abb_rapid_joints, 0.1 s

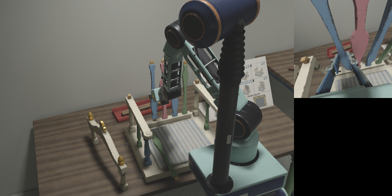R joints -33 39 -16 127 17 -38 6, 613 114 206, 82 0 -57, 0 -100 1, 25. Torso joints 396. Base. Camera -757 575 1169, 79 -24 -56, -32 -95 -5
MoveAbsJ [-32.7,39.5,-16.2,127.1,16.9,-37.9,6.4], vmax, fine, tool0;
g_MoveTo 24.9;
Set_torso [395.7];
Set_base [0.0,0.0,0.0];

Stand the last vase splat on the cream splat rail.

MoveAbsJ [-33.0,40.5,-16.2,126.8,17.8,-38.5,6.6], vmax, fine, tool0;
g_MoveTo 0.4;
